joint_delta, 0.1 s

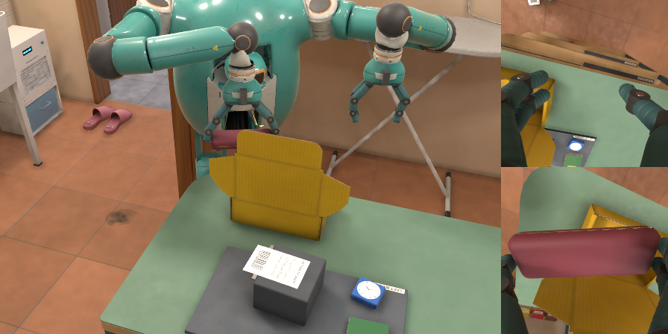R joints 98 41 -63 108 90 -99 -2, 417 -27 175, 14 0 -99, 1 100 0, 126, tips 0 -84 140, 12 83 141, -12 82 141. L joints 76 74 -37 108 99 -112 -50, 421 293 220, -1 0 -100, 22 98 0, 79, tips 0 48 146, 12 -48 147, -12 -48 147. Torso joints 473. Base. Camera 1441 -132 844, -80 10 -59, 11 99 1

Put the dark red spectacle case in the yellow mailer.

R500500500498500500499500t500508504i500495502m500494503 L500499500499499500499501t500500500i500500500m500500500 B502532472
